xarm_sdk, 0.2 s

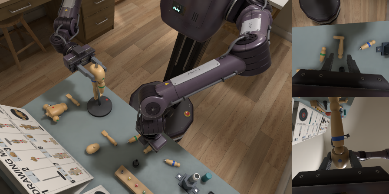R 543 -97 235, 7 100 0, -100 7 -1, 46. L 565 188 75, -16 3 -99, 20 98 0, 38. Base. Camera 887 284 827, -52 -26 -81, -60 79 13
right.set_servo_cartesian([543.1, -96.6, 234.9, -63.6, 89.6, 22.6])
right.set_gripper_position(359)
left.set_servo_cartesian([564.7, 187.6, 74.7, 179.9, -9.5, 168.6])
left.set_gripper_position(296)
base.move(0.0, 0.0, 0.0)

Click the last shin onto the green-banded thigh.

right.set_servo_cartesian([543.0, -96.6, 235.0, -67.0, 89.6, 19.1])
right.set_gripper_position(282)
left.set_servo_cartesian([563.3, 187.7, 66.0, 179.8, -9.5, 168.6])
